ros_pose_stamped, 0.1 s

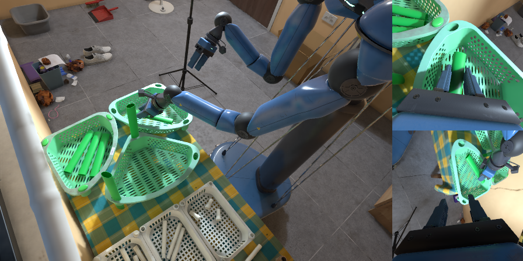R 430 -228 211, 42 43 -80, 57 56 60, 50. L 647 -29 67, 64 -11 -76, -14 -99 3, 31. Base. Camera 457 650 922, -7 -58 -81, -99 -6 13
right_pose: {position: {x: 0.4298, y: -0.2284, z: 0.2107}, orientation: {x: 0.364, y: 0.875, z: 0.295, w: 0.120}}
right_gripper: {position: 0.0498}
left_pose: {position: {x: 0.6471, y: -0.0290, z: 0.0671}, orientation: {x: 0.937, y: -0.060, z: 0.342, w: 0.036}}
left_gripper: {position: 0.0313}
base: {forward: 0.0000, left: 0.0000, turn_left: 0.000}

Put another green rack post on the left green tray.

right_pose: {position: {x: 0.4297, y: -0.2282, z: 0.2105}, orientation: {x: 0.365, y: 0.875, z: 0.295, w: 0.120}}
left_pose: {position: {x: 0.6337, y: -0.0183, z: 0.1096}, orientation: {x: 0.936, y: 0.052, z: 0.341, w: 0.074}}
left_gripper: {position: 0.0284}
